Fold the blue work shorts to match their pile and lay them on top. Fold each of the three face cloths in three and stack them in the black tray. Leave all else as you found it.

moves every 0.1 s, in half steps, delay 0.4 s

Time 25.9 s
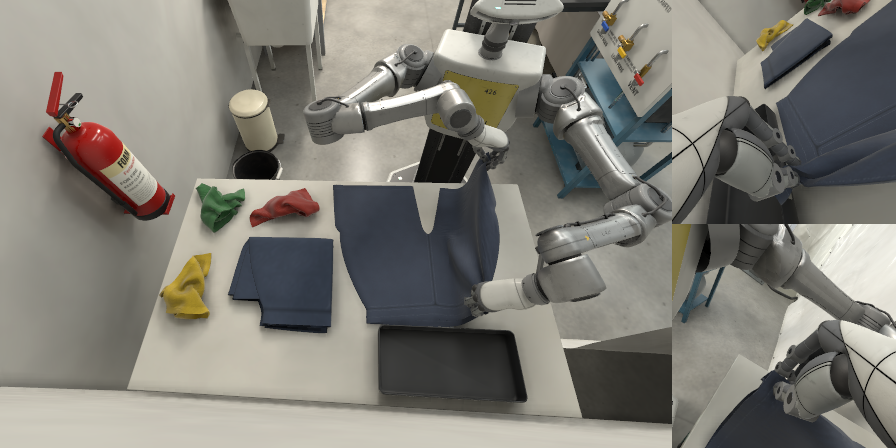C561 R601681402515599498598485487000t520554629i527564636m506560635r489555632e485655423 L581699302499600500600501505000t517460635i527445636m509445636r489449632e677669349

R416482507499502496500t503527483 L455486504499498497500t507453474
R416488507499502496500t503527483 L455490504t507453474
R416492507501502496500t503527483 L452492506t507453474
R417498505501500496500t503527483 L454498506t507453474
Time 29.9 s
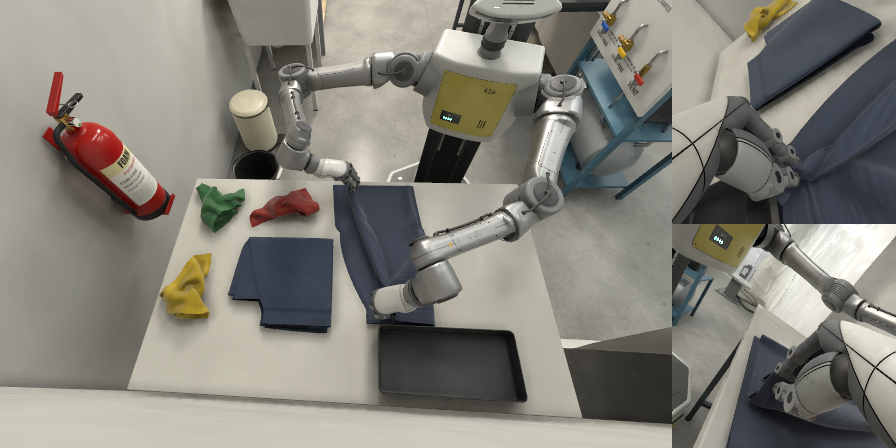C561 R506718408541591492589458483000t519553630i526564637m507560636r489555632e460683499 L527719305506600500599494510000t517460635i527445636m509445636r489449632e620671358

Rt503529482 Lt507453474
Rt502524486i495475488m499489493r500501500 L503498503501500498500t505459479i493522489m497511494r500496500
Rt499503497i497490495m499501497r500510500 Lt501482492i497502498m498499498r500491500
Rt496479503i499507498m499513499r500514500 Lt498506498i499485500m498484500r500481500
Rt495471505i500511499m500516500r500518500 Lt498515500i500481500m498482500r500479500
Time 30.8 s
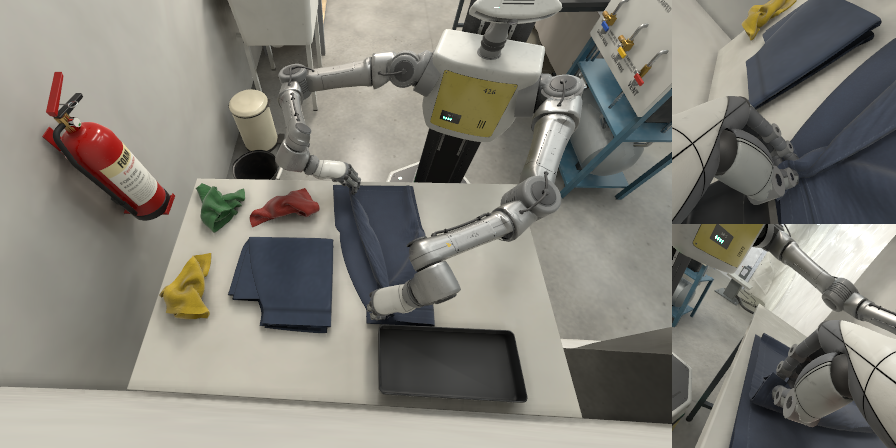C561 R506718408541591492589458482017t516537633i525570635m506571635r489570632e460683499 L527720305507600501599493510017t516465633i525432636m507431635r489431631e619671358

hold
hold
hold
hold
hold
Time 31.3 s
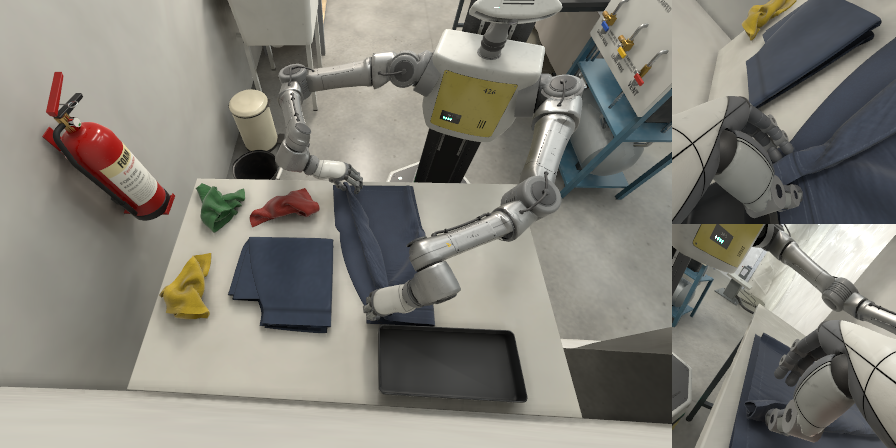C561 R506718408541591492589458482035t514525634i525576635m506576635r489577631e460683499 L527720305507600501599493510036t514475634i525423635m506423635r489423631e619671358

hold
R497498501500502500500 L499498502
R489498503499502502500 L491498503499498502500
R478496503499504502500 L479496506499496504500
R470494503501504504500 L471492505499492504500
R466490502501506504500 L467490506499492504500
R466488502500508506500 L468488507499490504500
R470486501502508507500 L473486506499490504500
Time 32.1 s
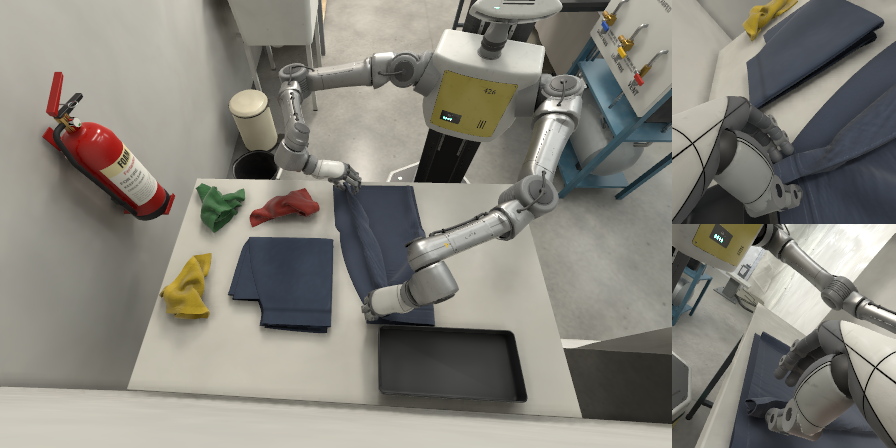C561 R503718408541591492589458481035t514525634i525576635m506576635r489577631e460683500 L525720305506600501599494511036t514475634i525423635m506423635r489423631e616670360

R475482500502508507500 L477482505499492504500
R477478499502510507500 L481480507499492504500
R479474500502512507500 L484474510499492504500
R484468499503512509500 L489468509499492502500
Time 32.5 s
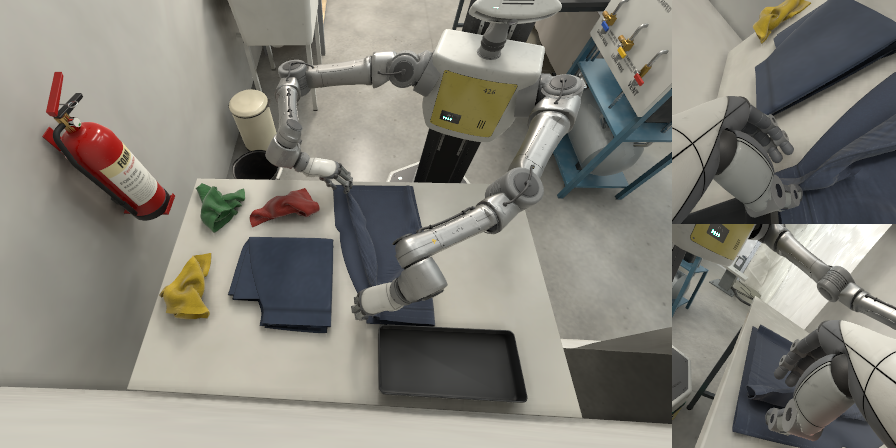C561 R496717408537592490589462476035t514525634i525576635m506576635r489577631e459680501 L517718306504600501598496518036t514475634i525423635m506423635r489423631e607668365

R484460497503512509500 L490464512499492502500e482482515
R486456498501512509500 L491462514499494502500e503490499
R490456497502512507500e497480501 L498462512499494502500e520492483
R497460497502510507500e498474499 L503464509499494502500
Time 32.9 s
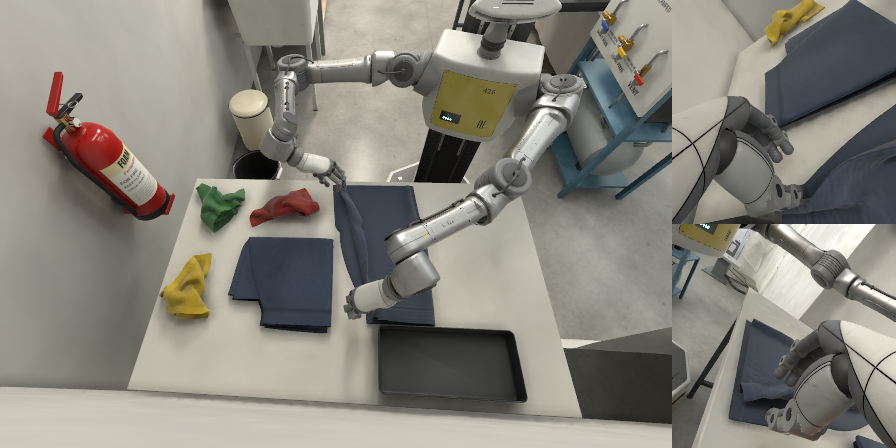C561 R491712407531594490589467469035t514525634i525576635m506576635r489577631e459675503 L513713306502600501597498523036t514475634i525423635m506424635r489423631e600664370

R499468497503508505500 L503472509499496502500
R498478499501506504500 L504480508499498502500
hold
R504496501
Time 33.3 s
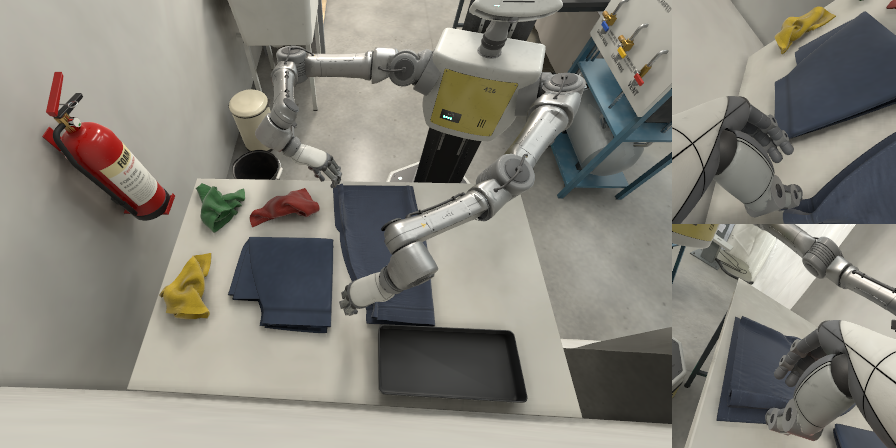C561 R488705407526596489588472462035t514525634i525576635m506576635r489577631e459670504 L511707308501600500596499527036t514475634i525423635m506424635r489423631e602662369

R504498501
hold
hold
hold
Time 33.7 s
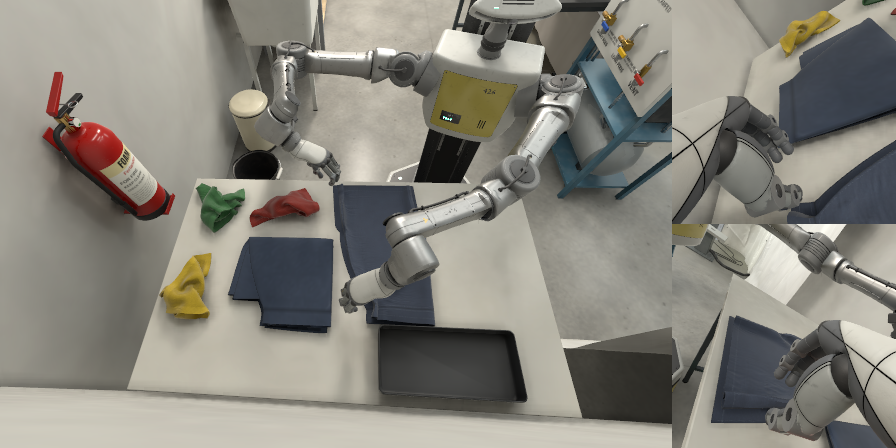C561 R487701406523597489587474459035t514525634i525576635m506576635r489577631e459666505 L510704308500600500596500528036t514475634i525423635m506424635r489423632e604661367

R504498501
R506498500
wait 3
R516500501501496503500t500503500i500497500m500498500r500498500 L518498504500502500500t501497500i500502500m500503500r500503500
R534504500503494503500t501506500i500494500m500494500r500494500 L532498500500506500500t501493500i500505500m500506500r500507500
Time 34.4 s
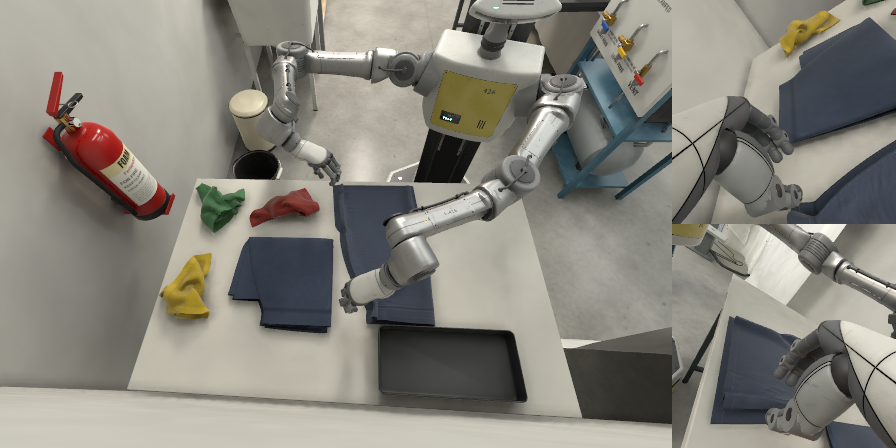C561 R488701406523597489587474459035t514525634i525576635m506576635r489577631e459666505 L510704308500600500596500528036t514475634i525423635m506424635r489423631e604661367

R552510500503490505500t501509500i500491500m500491500r500491500 L549504492500508500500t502490500i500508500m500509500r500510500
R559514500502486507500t501504500i500495500m500495500r500494500 L556508490500510500500t501496500i500510500m500505500r500506500
R560520502503486509500t501504500i500494500m500495500r500496500 L559512492500510500500t501497500i500504500m500505500r500505500e559514466
R558524502503486509500t501503500m500496500r500497500 L557516493502512501500t500497500i499504500m500504500
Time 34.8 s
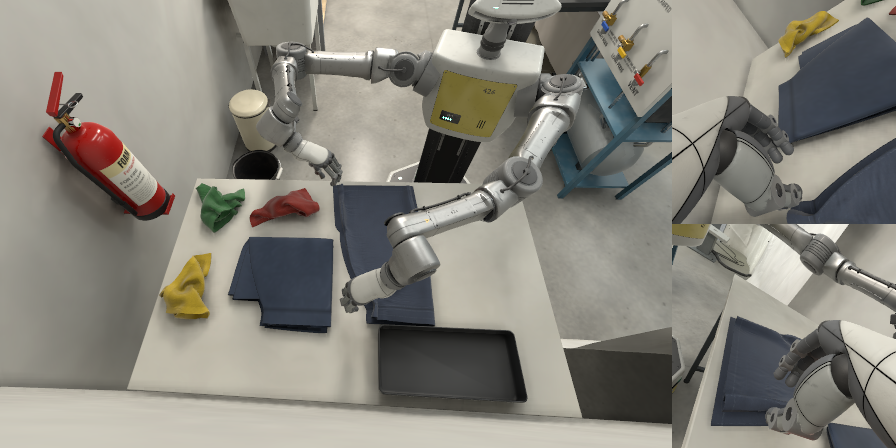C561 R491702406523597490589475461029t515528634i525573636m506574635r489574631e459666504 L513704308501600500596500527030t515472634i525426635m506427635r489426632e608662364

R555532505503486509500t500504499i499497499m500499500 L553526492502512501500t501490498i499504499m500503499
R551538506503486509500t502517495i498491497m500495498r500498500 L548534494502512501500t500500501i500501500m500501500
R542544507503490509500t500501500i500501500m500499500e498518480 L539542496500510500500t500499500i500501500m500501500
R533546508501492509500t500505498i500497499m500498499 L532546498500508500500t501487496i499507498m500505499
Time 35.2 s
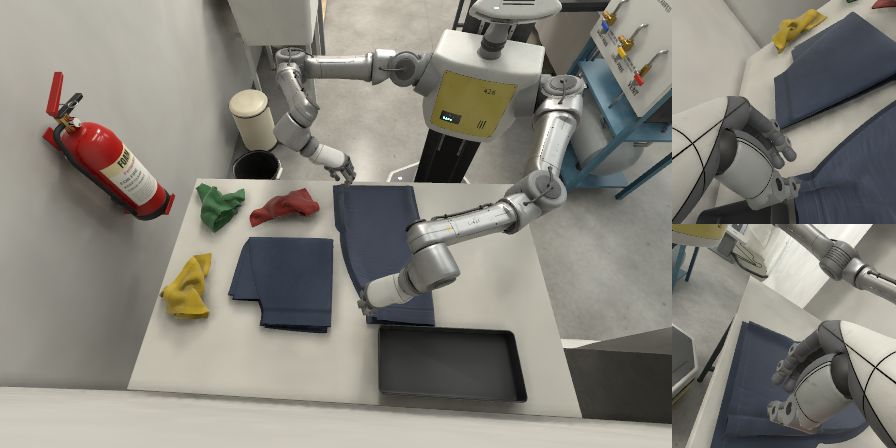C561 R501706406518598494593481468017t516534634i525566636m506567635r489568631e459669501 L522706306501600499598500521017t516466634i525433635m506433635r489434632e618665358

R517546507t499493502i501504501m500502501 L517550499500506500500t500501500i500500501m500500501
R501544504499498502500t499495502m500501501 L502544501m500498500
R487534502 L489534503i501496501
R480522502 L482522505m500499500
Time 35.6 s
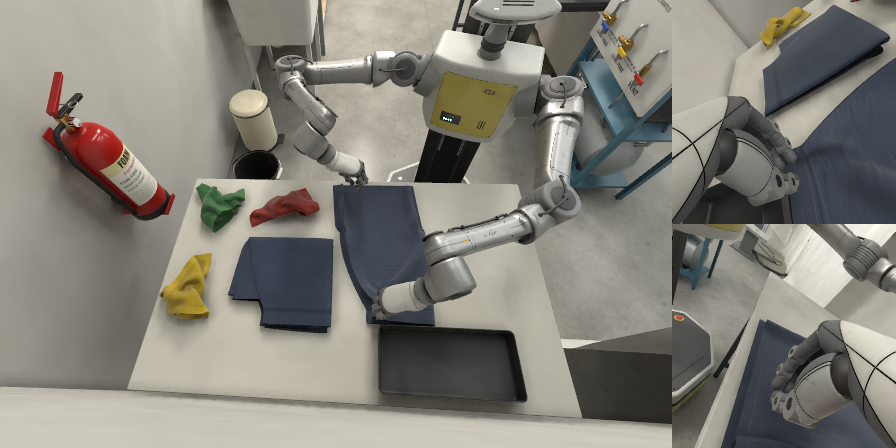C561 R510716408511599498596489476005t517541633i524562634m506563634r489565631e458673495 L531715304500600500599500512006t517459633i524438634m506437635r489435632e629672354

R476510503 L479510506500498500500
R473502504 L477502505500496500500
R470498503 L473498504
R468498502 L472498504499496502500t500499500
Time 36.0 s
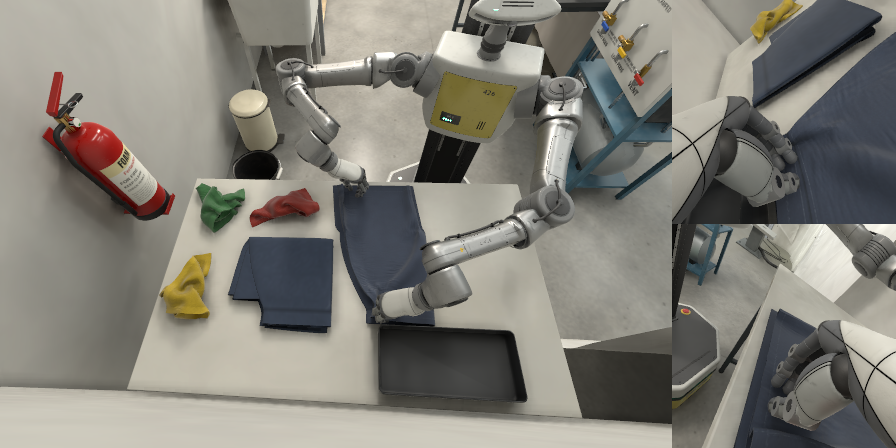C561 R508723408511599498597489477012t516536634i525564635m506565635r489565631e459676496 L530723304500600500599500511012t516464634i525436635m506435635r489435632e626676355

R466500502 L472500504499496502500
R465498504 L472498504500496500500
R465498504 L471498505498496499500
R463498505 L473498506498496499500
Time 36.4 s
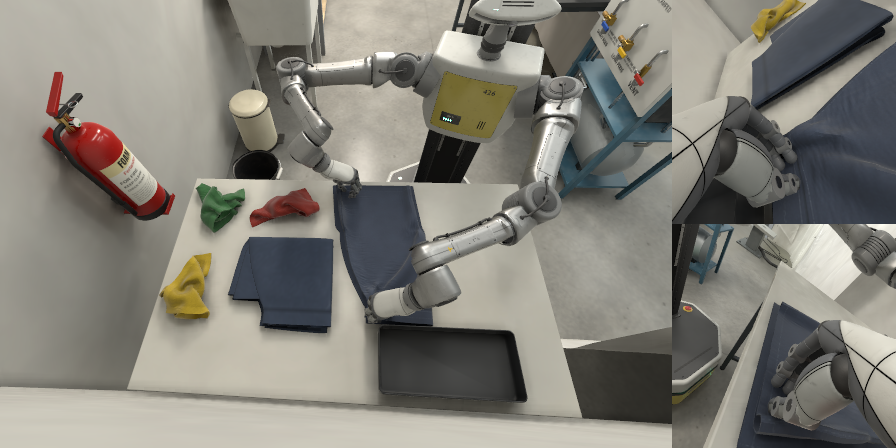C561 R502724408511599498597489477011t516537634i525564635m506565635r489565631e459676498 L524724304500600500599500514012t516464634i525436635m506436635r489435632e619675359

R463500503499502502500 L479500506e404464570
R465498504 L491500508e424466560
R478498503 Lm500499500e466484529
hold
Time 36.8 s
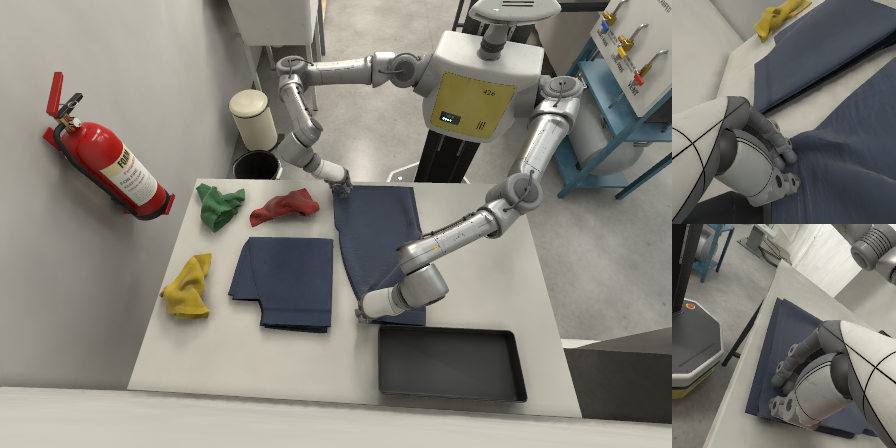C561 R494724409511599498597489477011t516537634i525564635m506565635r489565631e459676499 L517724304500600500599500516012t516464635i525436635m506436635r489435632e607672365

hold
Li500499501
L506496506
R502486501 L506486506500498500500e538516468
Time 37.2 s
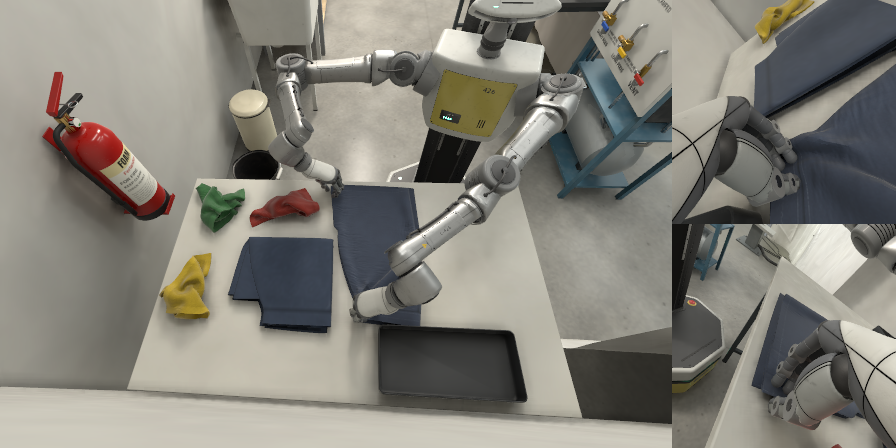C561 R489724409510599497597489476011t516537634i525564635m506565635r489565631e459674500 L515724305500600500599500517012t516464634i525436635m506435635r489435632e597667373

R500474500 L508474507i499499500e552512456
R499458497502502501500 L510460507
R498450499 L510450509501498503500
R499448497500504500500 L510444514i501500500
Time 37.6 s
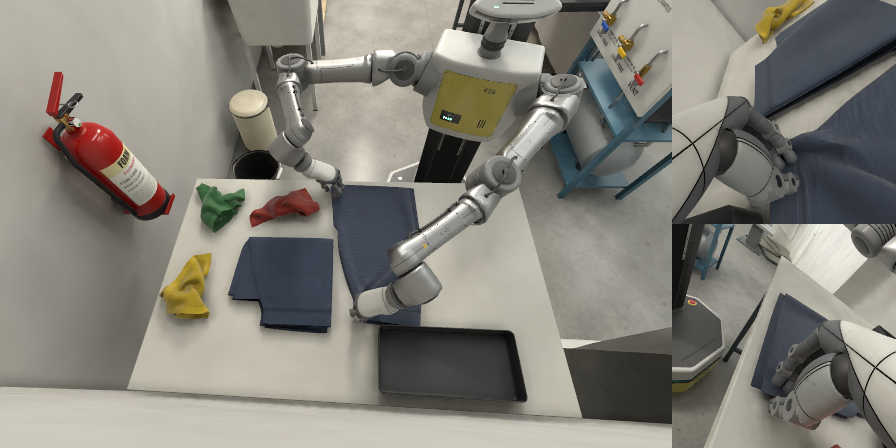C561 R489723409510599497597490476011t516537634i525564635m506565635r489565631e459674500 L515723305501600500599499517012t516463634i525435636m506435635r489435632e600668371

R499450496500504500500 L517448514499496502500
R503452490502506501500 L525452514500496500500
R502454486501506503500 L531454514502496501500
R504458482503508505500 L539456517
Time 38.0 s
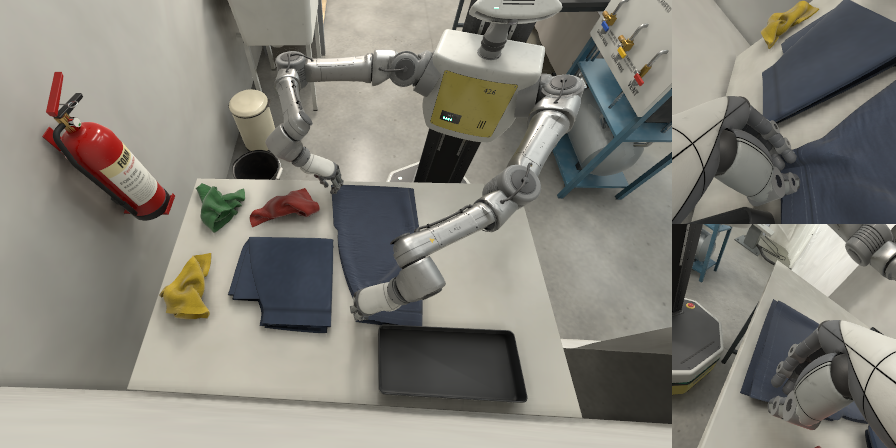C561 R488716409510599498596490475011t516537634i525564635m506565635r489565631e459671499 L516716305500600500598500518013t516463634i524435636m506435635r489435632e607668365

R502460480503510505500 L548460520500496500500
R505462477503514505500 L556464522500496500500e568504471
R507464473502516507500e498490472 L562464524502496501500
R505470470502516507500e499490470 L566470523502496501500
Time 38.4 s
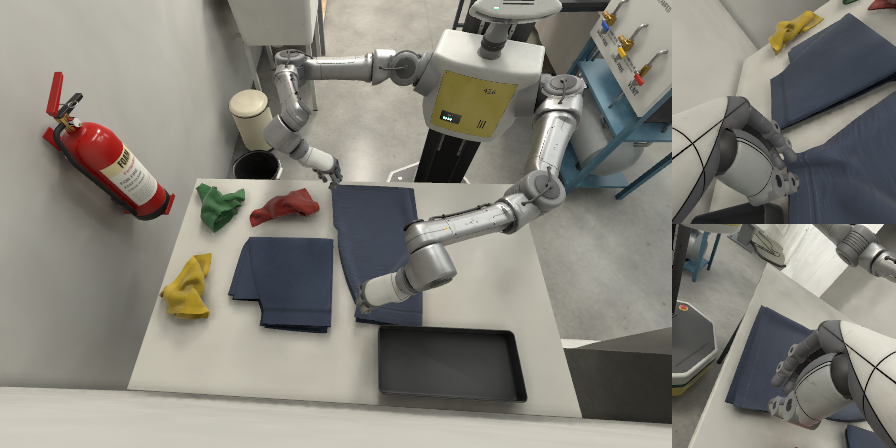C561 R488705406508600498595492470011t516537634i525564635m506565635r489565631e458668497 L521705308500600500598500521012t516463634i525435636m506435635r489435632e621665357

R505476470502514507500 L566476523
R506486475500514506500 L557486520502498501500
R506490481500510506500 L543490516503498499500
R505494491501506504500 L526494510
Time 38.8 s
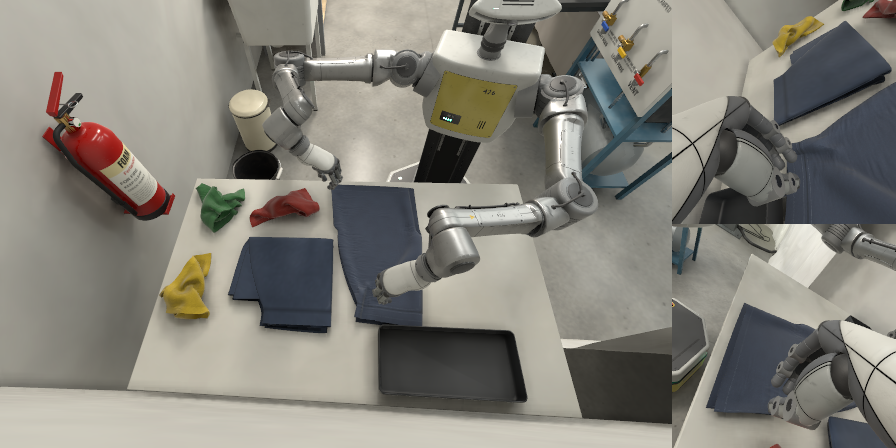C561 R488698400504600500592496460011t516537634i525564635m506565635r489565631e458665492 L533698313500600499597500524012t516463634i525435636m506435635r489435632e638665351

hold
hold
L502498501
hold
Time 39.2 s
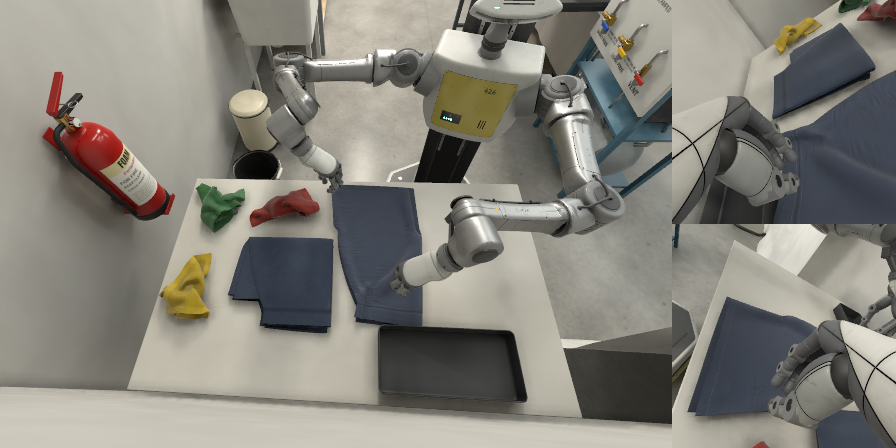C561 R489696396500600501589500454011t516537634i525564635m506565635r489565631e458665489 L542696316500600500597500526012t516463634i525435636m506435635r489435632e648665349

hold
L504498501
L506498500
hold
hold
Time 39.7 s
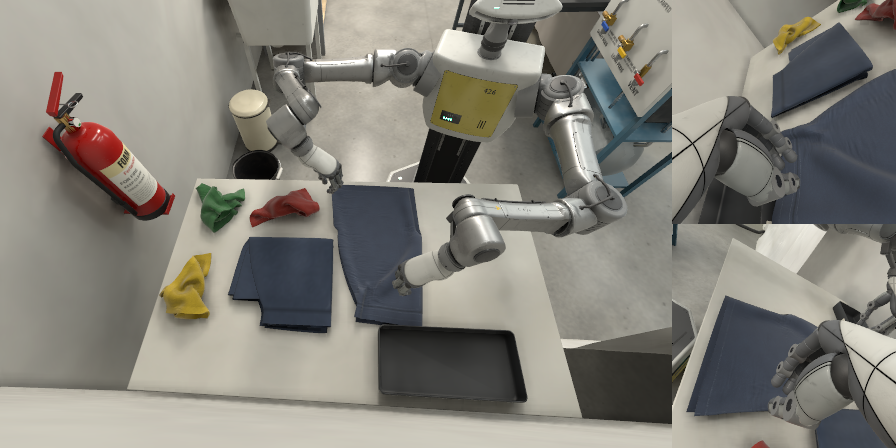C561 R489697396500600501589500454011t516537634i525564635m506565635r489565631e458665489 L542696316500600500597500525012t516463634i525435636m506435635r489435632e648665349

hold
B500499501
B501493503
B501484507
B502473512
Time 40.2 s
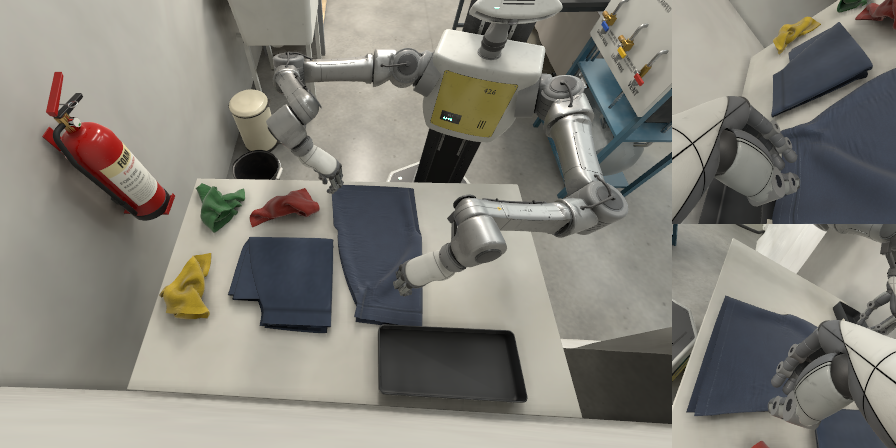C561 R489697396500600501589500454011t516537634i525564635m506565635r489565631e458665489 L543696316500600500597500525012t516463634i525435636m506435635r489435632e649665349

B503463517
B504454521
L499498502 B505447524
B506440527
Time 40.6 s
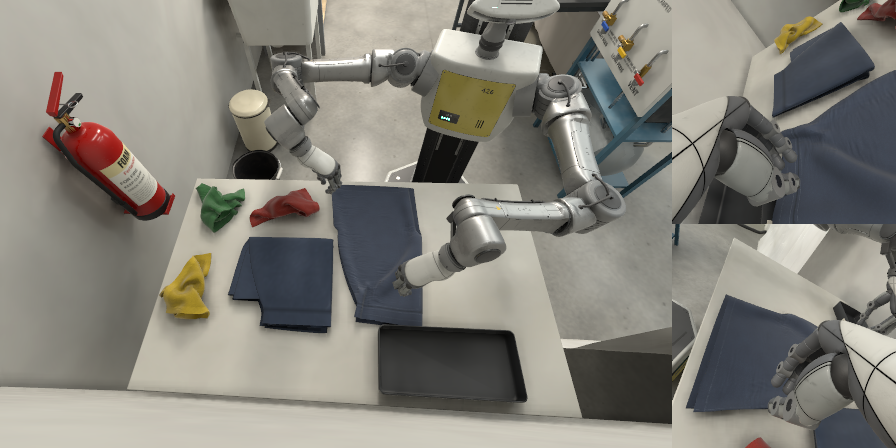C561 R486696395500600501589501455011t516537634i525564635m506565635r489565631e453665488 L541696316500600501596500527012t516463634i525435636m506435635r489435632e646665351

B507436529
B507432531
B507430532
B507428533
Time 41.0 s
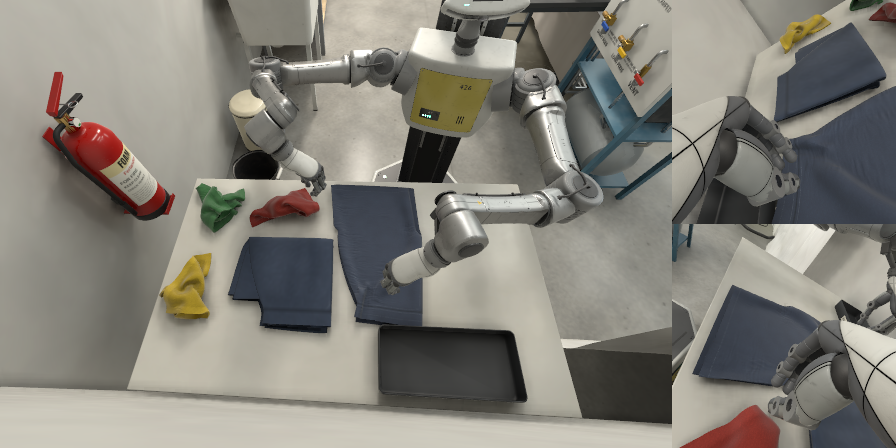C561 R472696393500600501592501461011t516537634i525564635m506565635r489565631e433665483 L532696318500600500594500533012t516463634i525435636m506435635r489435632e635665359

B507429533
B507432531
B507436530
B506441527
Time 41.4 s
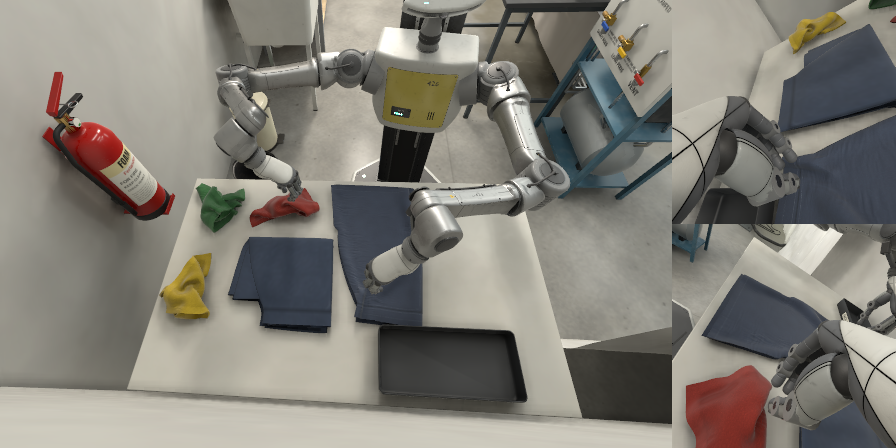C561 R453697388500600501595500470011t516537634i525564635m506565635r489565631e407665474 L520696318500600500591500542012t516463634i525435636m506435635r489435632e619665369

B505447524
R504496501 B504455520
B504464517
B503474512
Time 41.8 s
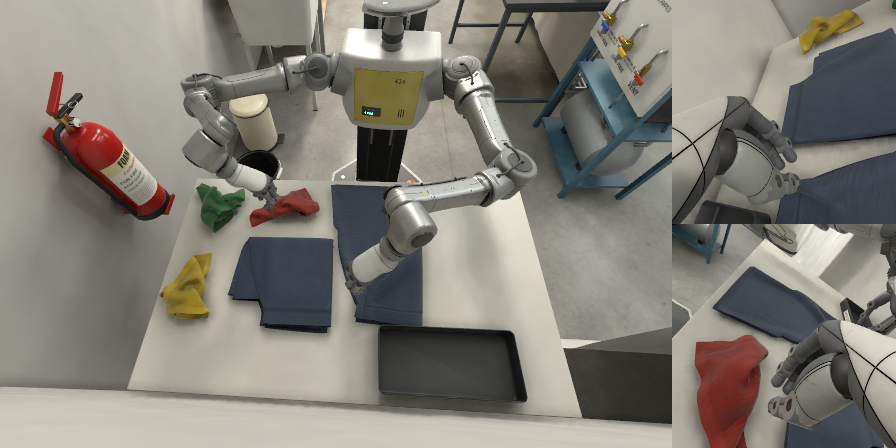C561 R438697382500600501597500477011t516537634i525564635m506565635r489565631e388665466 L510696318500600500587500549012t516463634i525435636m506435635r489435632e607665376

B501483508
hold
hold
hold
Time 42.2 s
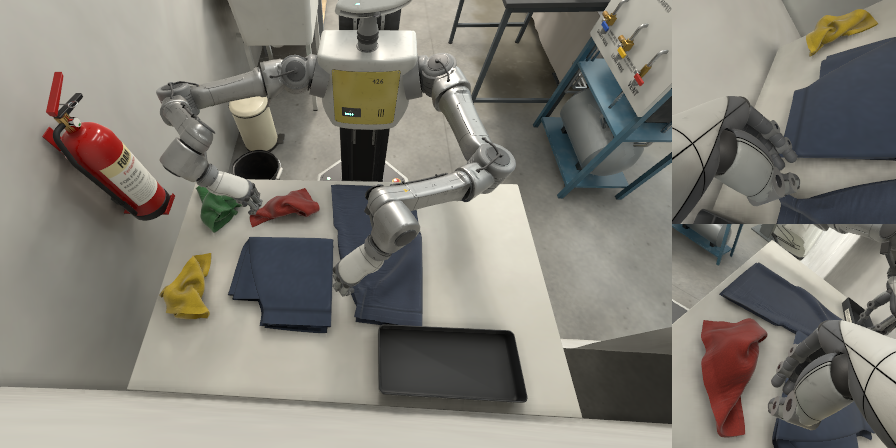C561 R427697377500600501599500483011t516537634i525564635m506565635r489565631e370665456 L503696317500600500584500554012t516463634i525435636m506435635r489435632e594665381

hold
hold
hold
hold
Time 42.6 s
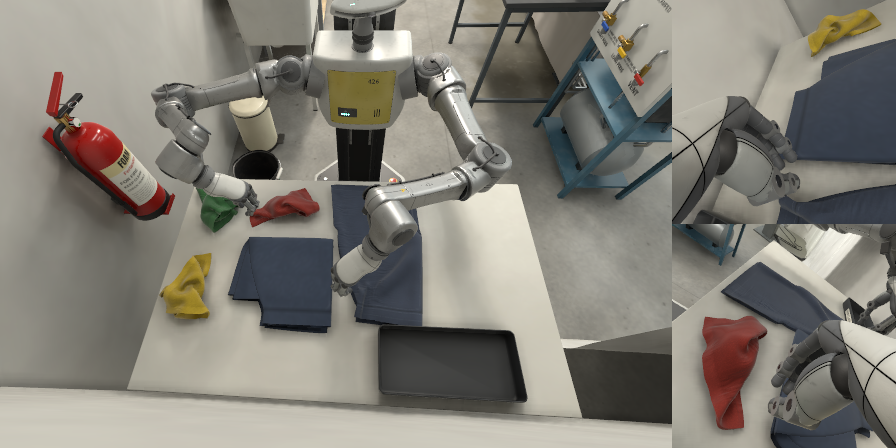C561 R426696377500600501599501483011t516537634i525564635m506565635r489565631e368665455 L502696318500600500584500554012t516463634i525435636m506435635r489435632e593665382

hold
hold
hold
R504498501 L503498503
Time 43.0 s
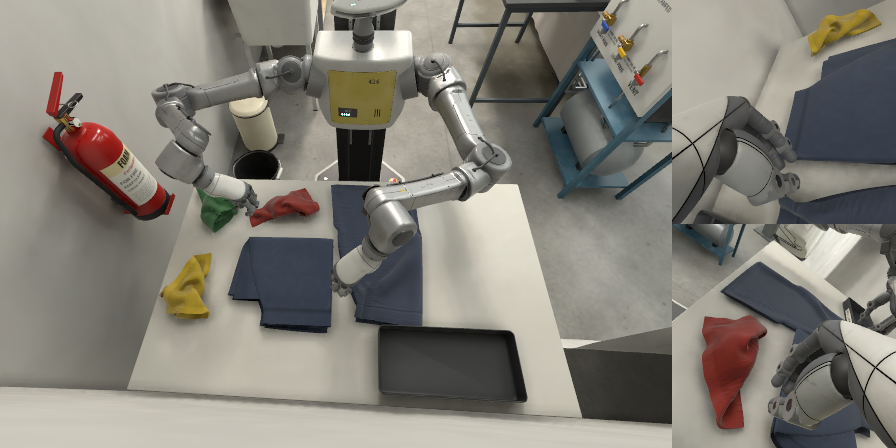C561 R426697377500600501599500483011t516537634i525564635m506565635r489565631e368665456 L502696318500600500584500554012t516463634i525435636m506435635r489435632e593665382

R517498499500508500500t499496500i500504501m500504500r500504500 L514498509500498500500t499504500i500497500m500497500r500496500
R534498498500516500500t499493500i500508501m500507500r500507500 L527498515500494500500t499507500i500493500m500493500r500493500
R556496497498526499500t498491500i500510500m500510500r500510500 L543498524500490500500t498510500i500491500m500491500r500490500
R569496495498532499500t498490500i500510500m500510500r500510500 L551498531499488502500t498511500i500490500m500490501r500490500
R578498493498536499500t498489500i500511500m500511500r500511500 L556498535499486502500t498511499i500489499m500489500r500489500
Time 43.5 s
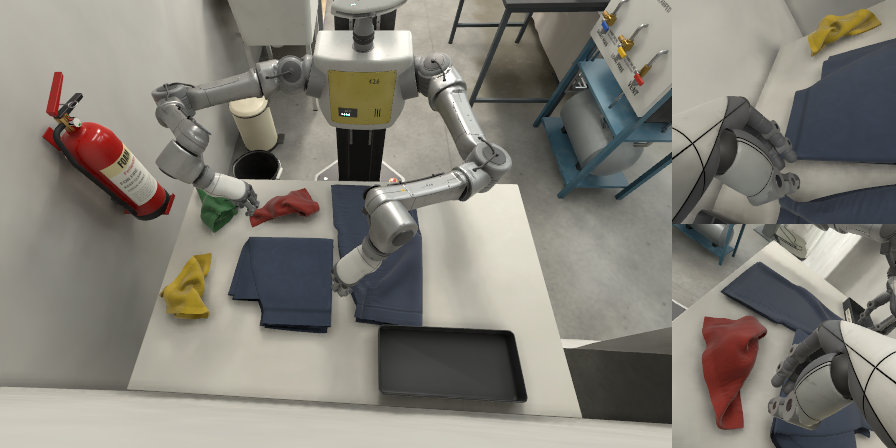C561 R427697377500600501599500483012t516536635i525564635m506565635r489565631e368665455 L502696318500600500584500554013t516463634i525435636m506435635r489435632e594665382

R581498490498538499500t498489499i500511500m500511500r500511500 L557500537500484500500t498511500i500489500m500489500r500489500
R581500490498540499500t498489500i500511500m500511500r500511500 L557500537500482500500t498510500i500489500m500489500r500489500
R580498492499540497500t498489500i500510500m500510500r500510500 L557500537500482500500t498510500i500489500m500489500r500490500
R578498493499538497500t499492500i500508500m500508500r500508500 L553500538502484501500t499508500m500492500r500492500
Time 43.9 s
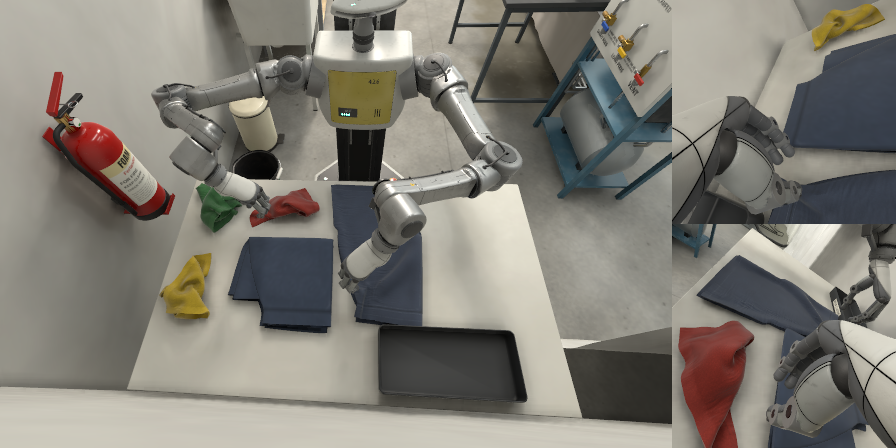C561 R438696375500600501594501465035t514525635i525577636m506577635r489577631e369665453 L511696322499600500580501560036t514475634i525424636m507423636r489423632e605667385

R576498493498536499500 L551500537502484501500
R571500493498536499500 L549502537500484500500
R571500493498534499500 L547502536500484500500
R567500494498534499500 L543502537500482500500
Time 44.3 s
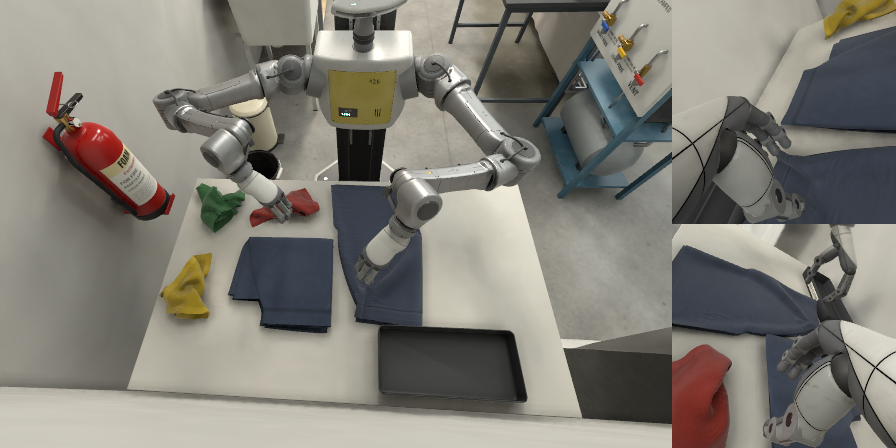C561 R454696373500600501580500440063t512511634i525591636m507591635r489591631e372666446 L522697330499600499572501570063t512488634i525409635m507409635r489409632e618668390

R565500494498532499500 L540502538500482500500e537492522
R563500495498532499500 L536502537500482500500e533492521
R561500494498530499500 L535502536500484500500e529498520
R559500494498530499500 L533504536500482500500
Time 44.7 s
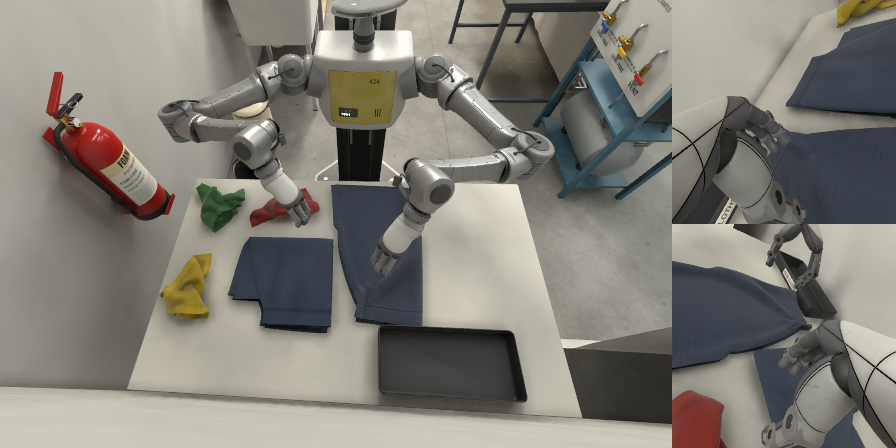C561 R468697371500600500563500422069t512509634i525594636m507594635r489594631e379670434 L532697337499600499563502578069t512492634i525407635m507406635r489406632e628668396

R556502495498528499500 L530504537500482500500
R554504496498528499500 L528506538500482500500
R554506496498526499500 L523508539500482500500
R554520494500528500500 L523522541501480498500
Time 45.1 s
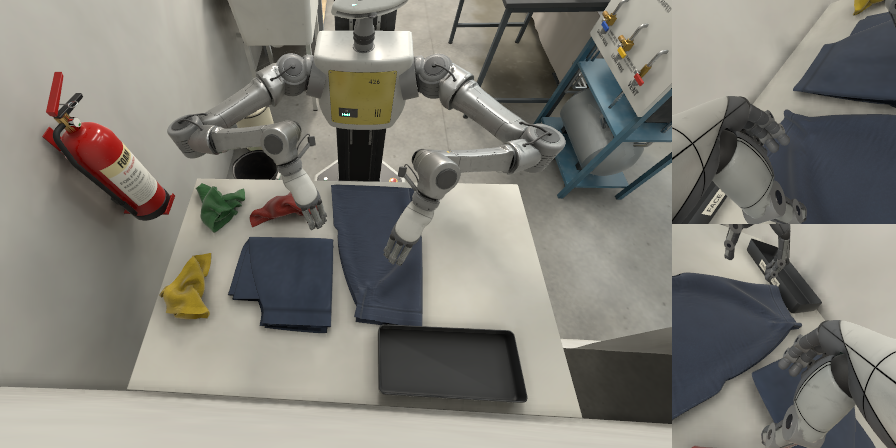C561 R480697370501600499544499410069t512509634i525594636m507594635r489594631e389672421 L539698344499600498553502585069t512492634i525407635m507406635r489406632e635668401

R554540494500530500500 L522538543501478498500
R552556496497528501500 L520552542500478500500
R545564498497526501500 L517558539500478500500
R532562498498518499500 L511556531500484500500
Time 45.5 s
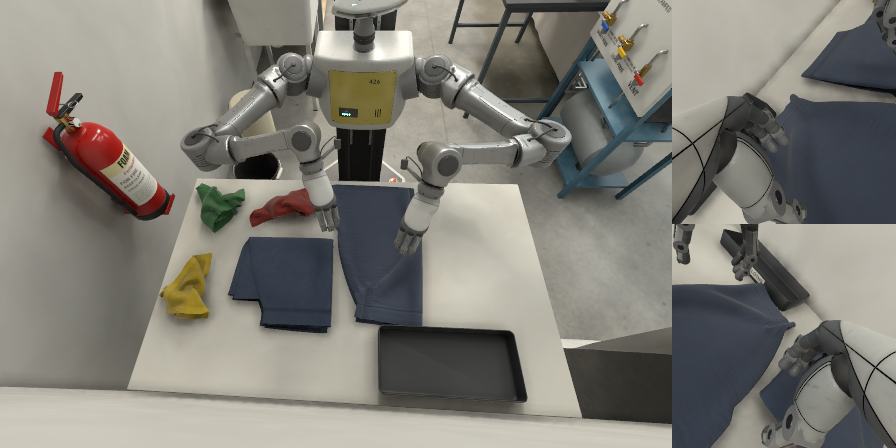C561 R492698368501600498526498403069t512509634i525594636m507594635r489594631e402674410 L545700351499600497541503591069t512492634i525407635m507406635r489406632e639669404

R519554500500512500500e523532493 L504550520500490500500
R506544502 L501540511
R499536502 L498534506
R499532502 L497530501
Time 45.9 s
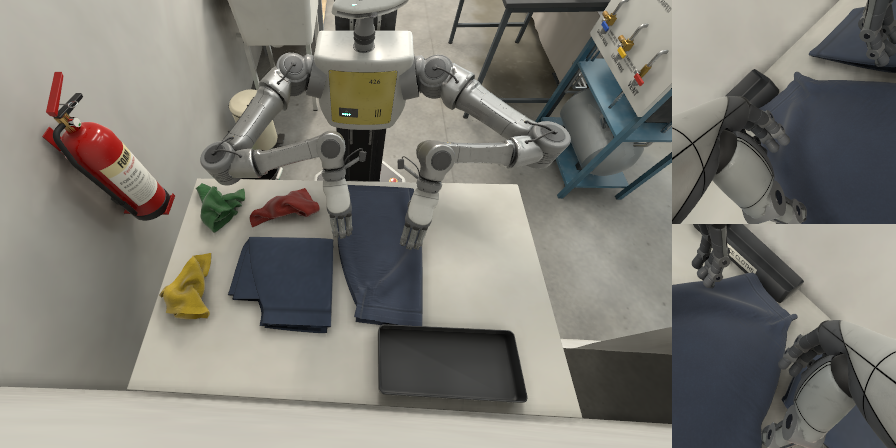C561 R502710367500600498506498400069t512509634i525594636m507594635r489594631e414683403 L549710359499600497526503597069t512492634i525407635m507406635r489406632e642676407

R499528502 L497528501
R499524502 L499524502
R499518502 L499520502
R499512502 L499512502
